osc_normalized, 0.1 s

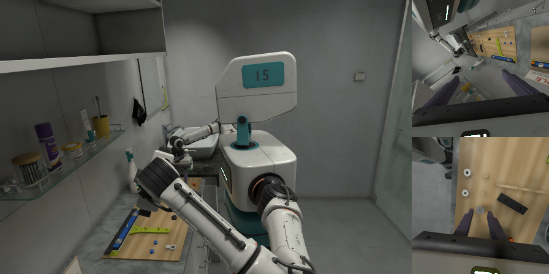R 312 -446 58, 0 0 -100, 97 -24 0, 42. L 382 168 425, 16 -86 -48, 38 51 -77, 128. Base. Camera 296 804 765, -11 -94 -33, -99 13 -7

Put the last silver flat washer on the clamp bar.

[0.000, -0.001, -0.048, 0.000, 0.000, 0.000, 0.35, 0.000, 0.000, 0.000, 0.000, 0.000, 0.000, -1.00, 0.000, 0.000, 0.000]
